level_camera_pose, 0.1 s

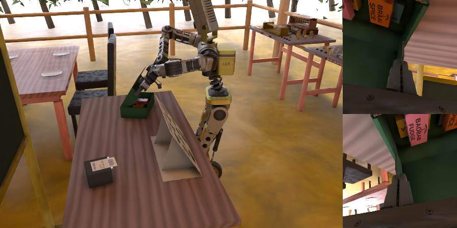R -203 733 1993, -65 75 10, -19 -3 -98, 2. L -235 733 1757, -66 75 8, -7 4 -100, 2. Base. Camera 906, -1 45 89, 100 2 0
R449683748435575510481497402002 L441683689434575508493504400002 B500500500

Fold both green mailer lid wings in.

R453690748422561512481495402000 L445690688421560509493506400000
